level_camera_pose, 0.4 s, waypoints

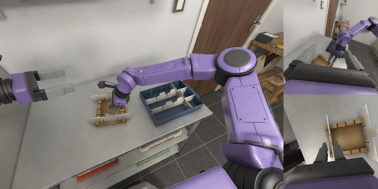R -147 492 345, -46 88 -8, -16 0 99, 24. L -258 267 308, 75 26 61, 64 -3 -77, 94. Base. Camera 604, 0 74 67, 100 0 0
R463623336454588492484500599024 L436567327575526561564497423094 B500500500

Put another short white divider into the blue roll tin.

R456637335454589492484500599024
